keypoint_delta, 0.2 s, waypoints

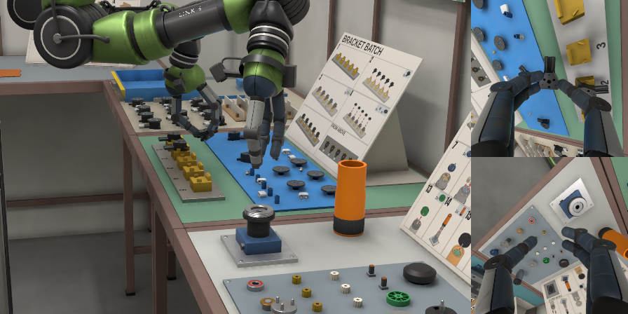R 45 318 1119, 0 100 0, 32 0 95, 38, tips 0 -28 145, 12 27 147, -12 27 147. L -63 422 1674, 37 93 -4, -91 37 18, 23, tips 0 21 144, 12 -17 146, -12 -21 146. Base. Camera 1311, 0 28 96, 100 -2 0

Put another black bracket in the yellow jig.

R500500500498500496501500504t500500500i500500500m500500500 L494499482494498511454517487t500489496i500507497m500512496 B500500500
